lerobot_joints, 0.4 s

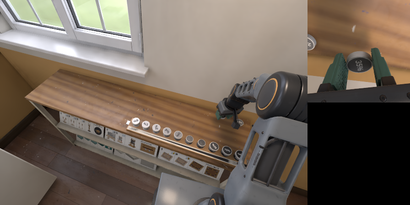R joints 7 33 106 5 35 -32, 528 -50 88, 12 4 -99, -35 94 0, 41. Torso joints 455. Base. Camera 14 186 718, 62 16 -77, 25 -97 0
{"j1.pos": 7.4, "j2.pos": 32.7, "j3.pos": 105.8, "j4.pos": 5.4, "j5.pos": 35.3, "j6.pos": -32.0, "grip.pos": 44, "t1.pos": 455.0, "forward.pos": 0.0, "left.pos": 0.0, "turn_left.pos": 0.0}

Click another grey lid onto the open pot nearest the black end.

{"j1.pos": 5.5, "j2.pos": 25.2, "j3.pos": 117.3, "j4.pos": 8.9, "j5.pos": 32.7, "j6.pos": -50.6, "grip.pos": 32, "t1.pos": 455.0, "forward.pos": 0.0, "left.pos": 0.0, "turn_left.pos": 0.0}
